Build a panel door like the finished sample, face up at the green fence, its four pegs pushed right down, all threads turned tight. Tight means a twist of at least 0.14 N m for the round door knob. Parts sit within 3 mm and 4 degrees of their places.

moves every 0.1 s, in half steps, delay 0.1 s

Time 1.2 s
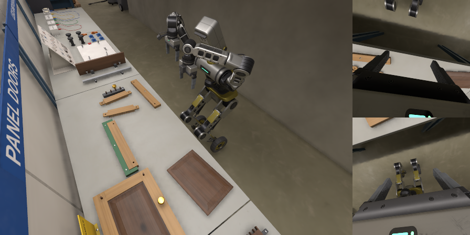C547 R495647526500600500448500585110e498611596 L517654462500600500553500415110e585614444

hold
R500496500 L500496500
R500488500e500488500 L500488500e500488500
R500476500e500474500 L500476500e500474500
R500466500e500464500 L500466500e500464500
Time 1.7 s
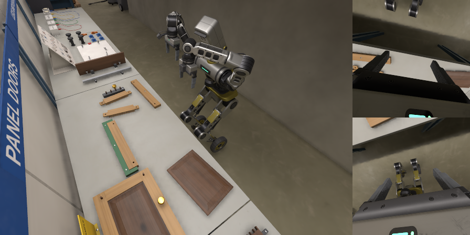C547 R495644526500600500448500585110e498610596 L517652462500600500553500415110e585613444

R500458500e500460500 L500456500e500460500
R500448500e501458497 L500448500e499456503
R500452500e501458497 L500452500e499458503
R500458500e500460500 L500460500e500460500
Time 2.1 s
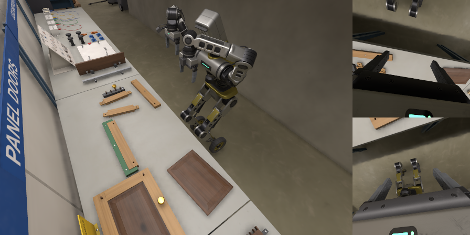C547 R495634526500600500448500585110e499601595 L517642462500600500553500415110e585605444

R500460500e500460500 L500462500e500460500
R500460500e500460500 L500460500e500460500
R500462500e500460500 L500462500e500460500
R500462500e500460500 L500460500e500460500
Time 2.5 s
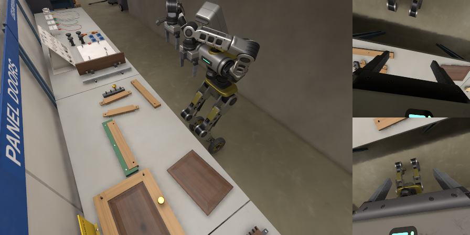C547 R495625526500600500448500585110e499592595 L517633462500600500553500415110e585596444

R500460500e500460500 L500460500e500460500
R500460500e500460500 L500460500e500460500
R500460500e500460500 L500460500e500460500
R500462500e500460500 L500462500e499460498
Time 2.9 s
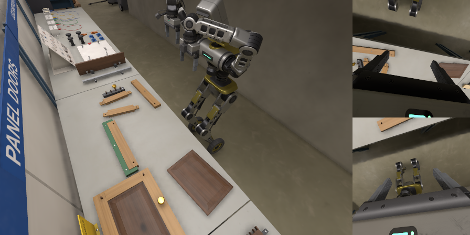C547 R495615526500600500448500585110e499581595 L517623462500600500553500415110e585584444

R500462500e498460501 L500462500e499460498
R500460500e500460500 L500460500e500460500
R500462500e500460500 L500462500e500460500
R500464500e500460500 L500464500e500460500
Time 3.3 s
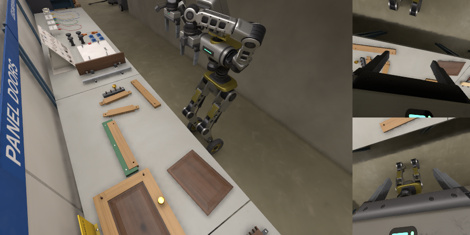C547 R495608526500600500448500585110e499574595 L517615462500600500553500415110e585578444

R500470500e499462503 L500470500e501462497
R500480500e497472503 L500480500e501472497
Re498488501
hold
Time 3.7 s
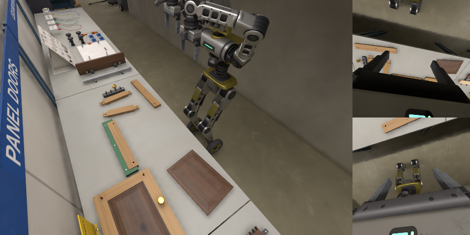C547 R495602526500600500448500585110e498566596 L517610463500600500552500415110e586570444

hold
hold
hold
R500498500 L500498500 B501500502
B502500509
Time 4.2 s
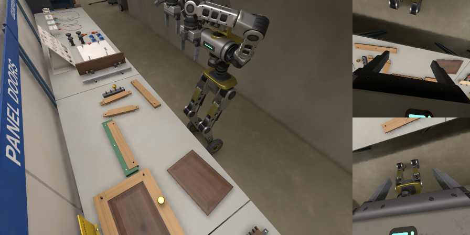C547 R495602526500600500448500585110e498566596 L517610462500600500553500415110e586570444

B504500519
B506500529
B509500538
R499500498 B511501547
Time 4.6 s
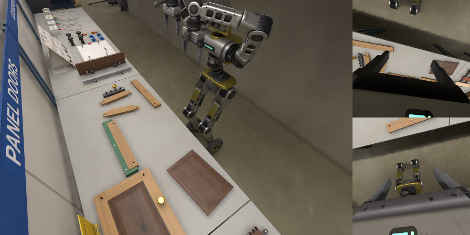C547 R494602519500600500442500581110e494566590 L521610457500600500558500419110e589570443

L501500497 B513501555
R501500497 B514501561
B515501567
B516501572
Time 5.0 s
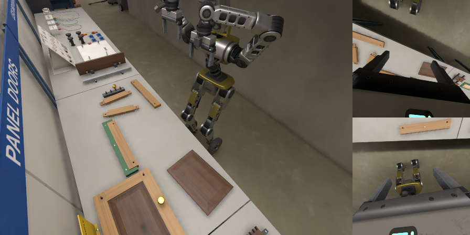C547 R495602501500600500429500570110e483566572 L533610445500600500571500430110e601570443

B517501575
B518501578
B518501579
B518501579
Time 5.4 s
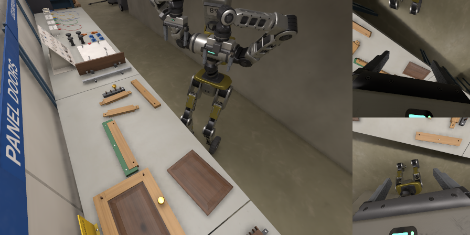C547 R501602478500600500414500551110e473566545 L551610432500600500586500449110e618570446

B518501577
B517501575
B516501571
B515501566
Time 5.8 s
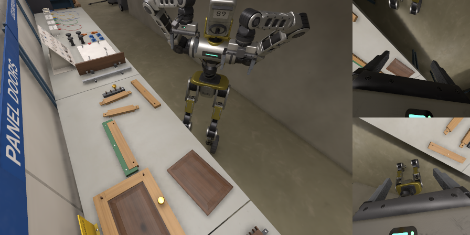C547 R512602457500600500405500530110e469566515 L571610424500600500595500470110e633570454

B514501559
B512501552
B510501544
B508500536
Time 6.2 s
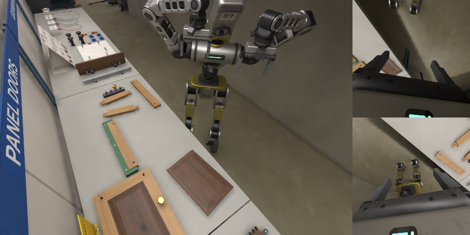C547 R524602443500600500401500513110e472566492 L588610421500600500599500488110e644570462

B506500527
R498500501 B504500517
R498500501 L496500501
B504500494
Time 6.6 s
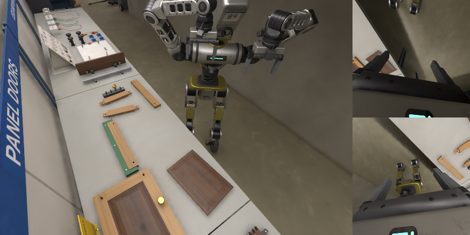C547 R529602438500600500400500505110e474566481 L595610421500600500600500495110e649570466

B511500479
R497500499 L499500496 B519499464
B526499451
B532498441
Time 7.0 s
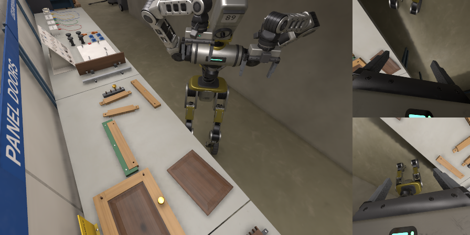C547 R523602436500600500401500513110e471566482 L586609413500600500599500487110e645570457

L497500499 B536498434
B537498431
B536498431
R499500503 B534498436
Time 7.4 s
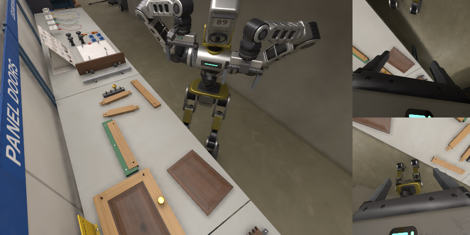C547 R502602429500600500407500536110e462566487 L558610393500600500593500465110e624570419

R499500503 B530498444
B524498454
B517499467
R503498501 L503500503 B509500483
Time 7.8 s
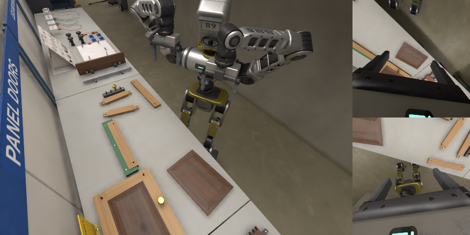C547 R489602428500600500412500548110e458566490 L540610384500600500588500452110e610570403

hold
R504500501
L503498501
hold
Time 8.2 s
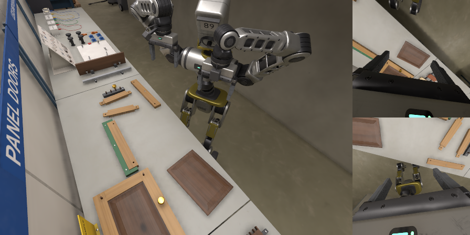C547 R488602428500600500413500549110e457566491 L538609384500600500587500451110e607570400

hold
hold
L500500500
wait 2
R472534510500508500496 L508532469500484500500
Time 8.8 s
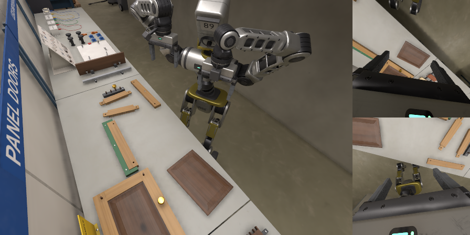C547 R488602428500600500413500549110e457566491 L538610383500600500587500451110e607570400

R443568520500516500492 L517564439500470500500
R432580524500518500500 L516576426500464500500e516538461
R434578523500518500495e436558529 L516574426500464500500e512540462
R437578524500518500500 L519572428500464500500e508538468
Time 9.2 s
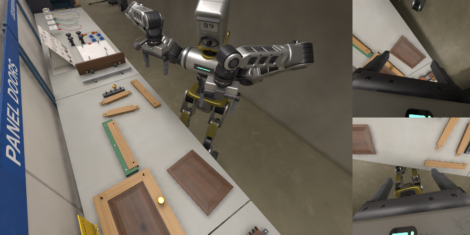C547 R476616432500600500419500559097e449572497 L541623371500600500596500471110e609575394

R434578523500518500496 L519572428500464500500e507542466
R434578523500518500500 L519574428500464500500e506546464
R435578525500518500496e454570533 L519574428498464501500e504552463
R435578525500518500500e458576532 L517574428498464501500e501550466
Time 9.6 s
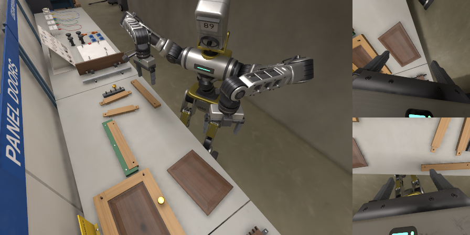C547 R460636438500600500429501571089e435589506 L546641353500600500600500502110e611587384

R434578523500518500496 L517572428498464501500e499554468
R434578523501518502500 L519572428500464500500
R436578523501518502496e480568534 L519574428500464500500
R434578523500518500500e484570533 L517574428498466501500
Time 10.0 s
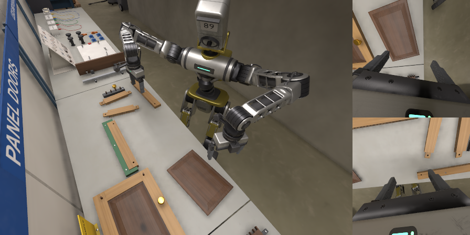C547 R445653443500600500440500580081e429605514 L550657337500600501596500529110e609598378

R435578525500518500495e489568534 L517572428498466501500e481550477
R435576525501518502500e495558534 L517572428500464500500e475556477
R434576523501518502496e499550528 L519574428500464500500
R434578523500518500500 L517574428497464499500
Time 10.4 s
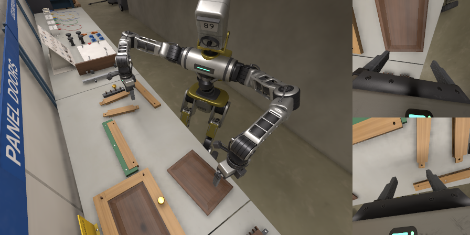C547 R432668448500600500450500587072e428615519 L554672323500600501586500551110e605606374

R434578523500518500496 L515568435497466499500
R434578523500518500500 L509540459498480501500
R440572523501516502500 L502512487
R463544515499510503500
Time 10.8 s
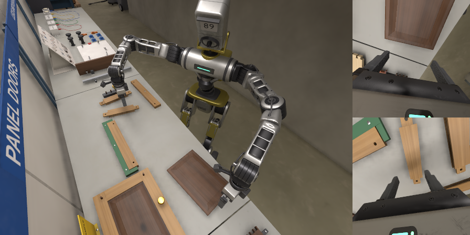C547 R418686453501600500462500593068e428623524 L557684311500600500574500567110e596617371

L500498500
hold
R502498499500500500500
R500504500
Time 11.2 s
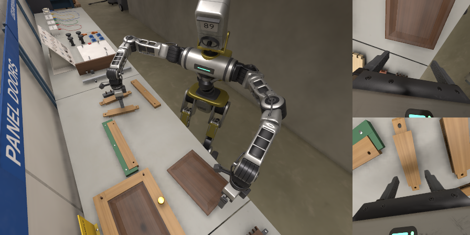C547 R415690455500600500465500594068e428624525 L557683311500600500574500567110e596617371

R504528499
R506556498
R504566499
R500562500e493514487
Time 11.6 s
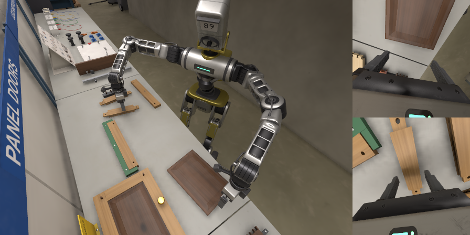C547 R416698454500600500465500594068e428624524 L557683311500600500574500567110e596617371

R500544500e495514491
R500522500e497508497
R500506500
R500502500
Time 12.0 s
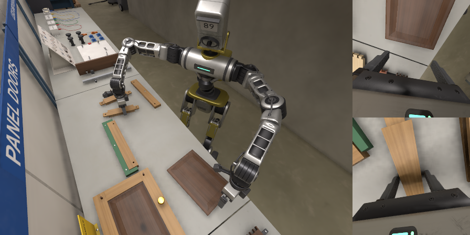C547 R416706454500600500465500594068e427627521 L557683311500600500574500567110e596617371

hold
R500500500500500500460
R500500500500500500460
R500500500500500500460
R500500500500500500490
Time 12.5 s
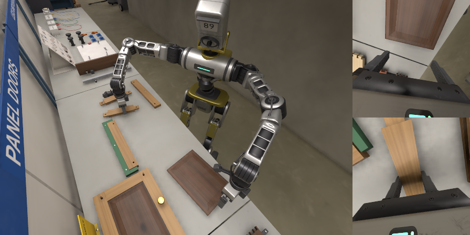C547 R415706454500600500465500594049e427627521 L557683311500600500574500567110e596617371

R500500500500500500490
R500500500500500500490
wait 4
R500462500
R504428499500498500500
R524430489500494500500
R546454480500488500500
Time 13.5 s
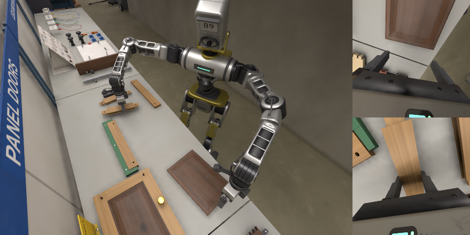C547 R416698454500600500464500593049e428626524 L557683311500600500574500567110e596617371

R561484470500482500500
R573510466500480500500
R577522465500480500500
R572522468500482500500
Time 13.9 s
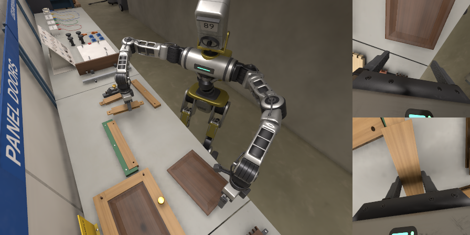C547 R429694448500600500454500589049e426625519 L557683311500600500574500567110e596617371

R544514480499488498500
hold
hold
hold
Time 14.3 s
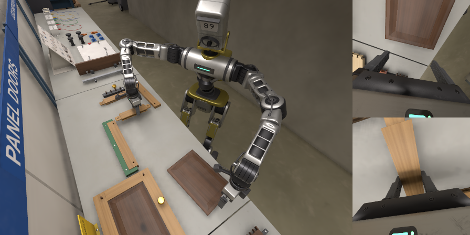C547 R439697444500600500446500584049e425624513 L557683311500600500574500567110e596617371

R500528500e499498492
R500554500
R498544501
R498522501
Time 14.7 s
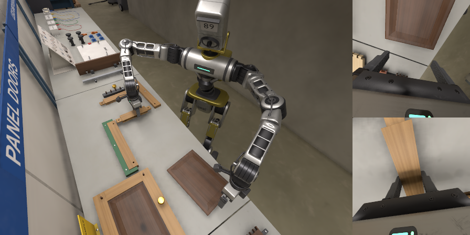C547 R439703444501600500446500584049e425625511 L557683311500600500574500567110e596617371

R497506497
R492500494
R484500491
R481500490
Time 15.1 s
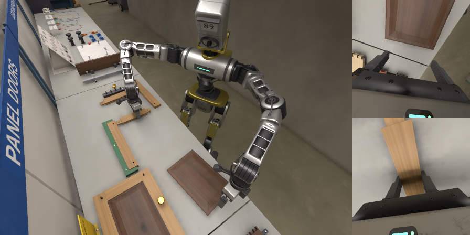C547 R437706443500600500446500584049e424625509 L557683311500600500574500567110e596617371

R488500491
hold
R500500500
hold
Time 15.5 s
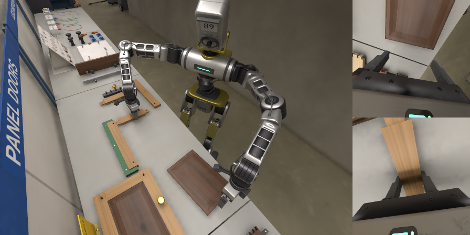C547 R435706442500600500446500584049e424625509 L557683311500600500574500567110e596617371

R498500501
R490500495
R481500488
R475500483
R478500485
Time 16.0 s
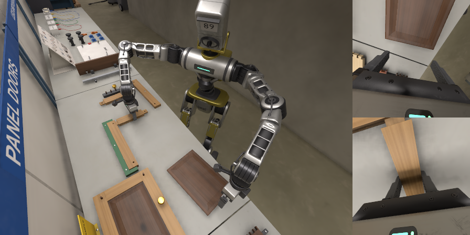C547 R432706440500600500446500584049e424625507 L557683311500600500574500567110e596617371

R487500492
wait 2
R495500498
R499500498499500503510
R499500498499500503508
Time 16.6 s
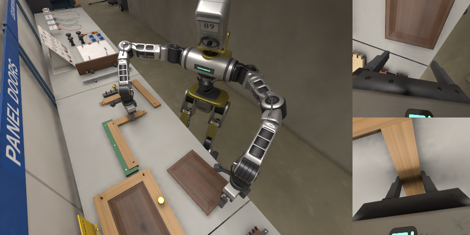C547 R431706439501600500446500584049e424625506 L557683312500600499574501567110e596617371

hold
hold
R501492502 L500504500
R499454503 L502526499
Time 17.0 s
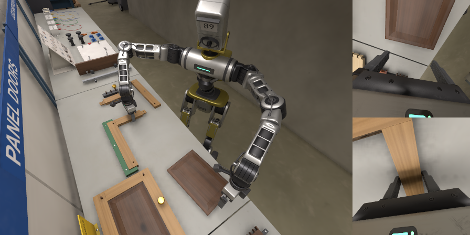C547 R431706439500600500446500584057e424625506 L557683311500600500574500567110e596617371

R493418511 L503550497
R473428539500498500500 L503562497
R454460569502498499503 L500564500
R443482586502498499500 L498562501
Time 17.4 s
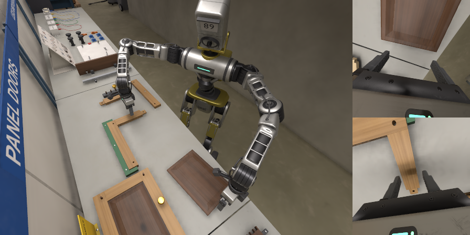C547 R428693443500600499445500584057e425624514 L557693311500600500574500567110e595622371

R441494591500496500500 L498558501
R439498592500496500500 L500542500
R439498592500496500500 L498522501
R439496592 L494508506
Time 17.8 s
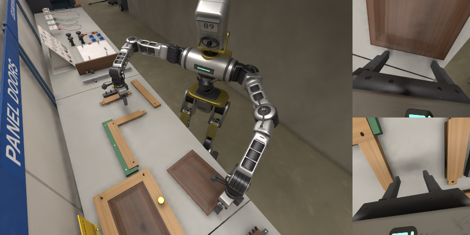C547 R415690462500600499443501582060e431629533 L557705311500600500574500567110e593629370

R438496590503498501503 L483500512500502500500
R441498591503496501500e531524540 L458498525500506500500
R445498585 L430500542502510499500
R465500551500498500500 L416500551502512499500
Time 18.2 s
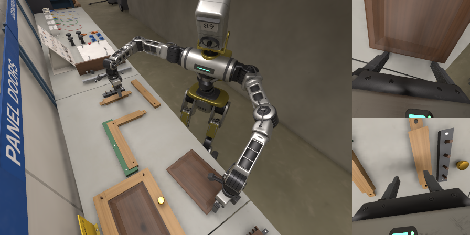C547 R402689482500600500441500581063e439634544 L553706314500600499575500566110e592628370

R487502517 L419500552501512502500
L423500553501510502500e465484504
L426498554500510500500
L428498559500510500500
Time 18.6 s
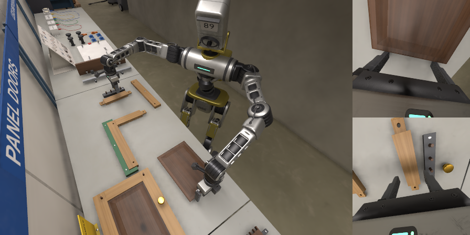C547 R397690489500600500440500580063e441635547 L536706325500600500581500559110e585626371

L431500563500508500500
L436500565
L439500568
R500500500 L440500570
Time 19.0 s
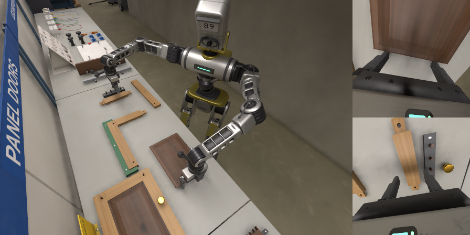C547 R397690489500600500440500580063e441635547 L521706338500600499584500555110e578623372

L440500570
L439498568
L439498568
L440500570e456494520
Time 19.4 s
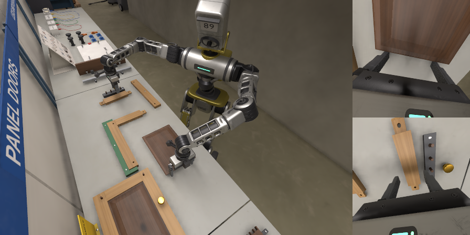C547 R397689489500600500440500580063e441635547 L506705355500600500584500555110e567622376

L442500569e451492524
L441500567
L441500567
L441500567503502501500
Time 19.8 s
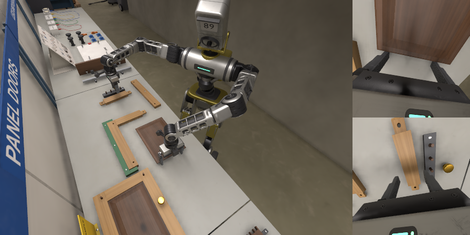C547 R397690489500600500440500580063e441635547 L495705368500600499584500555110e559621380

L446502564
L461502546
L476500528
L488500513
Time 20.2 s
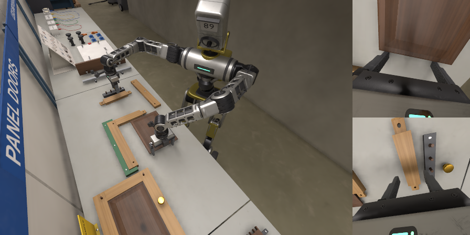C547 R397690489500600500440500580063e441635547 L484706381500600500584500554110e550622386

hold
L500500500
hold
hold
hold
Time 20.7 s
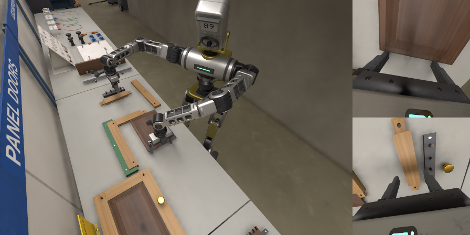C547 R397690489500600500440500580063e441635547 L482706383500600500584500554110e548623387

L501500497
hold
L501500497
hold
hold
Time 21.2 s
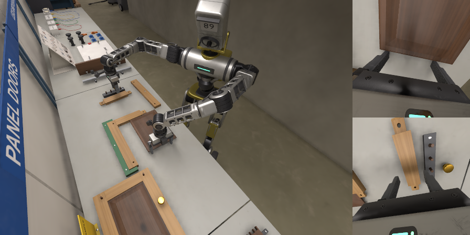C547 R397690489500600500440500580063e441635547 L482705382500600500584500554110e549623387

hold
L502468495
L505440496500494500500
L506454523500472500500
L507486555500448500500
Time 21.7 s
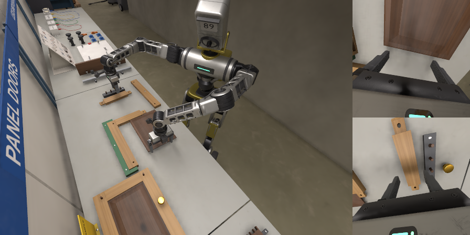C547 R397690489500600500440500580063e441635547 L483699381500600500583500556110e550619386

L507500568500438500500e490466514
L508500569500434500500
L508500569500434500500
L508502571502434499500
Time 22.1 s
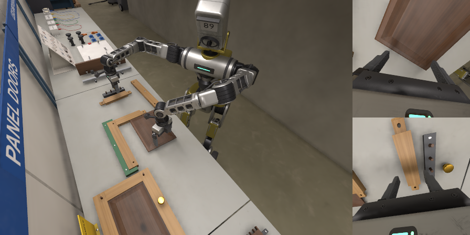C547 R397689489500600500440500580063e441635547 L484697395499600500552501586110e549611388

L508500569502434499500e486480520
L508500569500434500500e485488518
L508500571500434500500e486494515
L508500569500434500500e485494518
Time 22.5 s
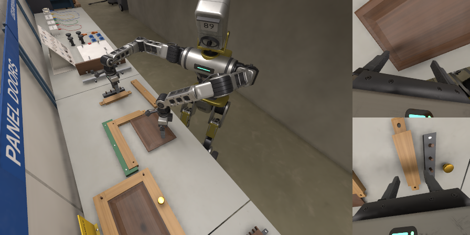C547 R397690489500600500440500580063e441635547 L486697410500600500504500600110e546606393

L508500569500434500500e481498519
L506504566502438499500e482506515
L505528549502454499500e483530506
L504548528500472500500e486552496
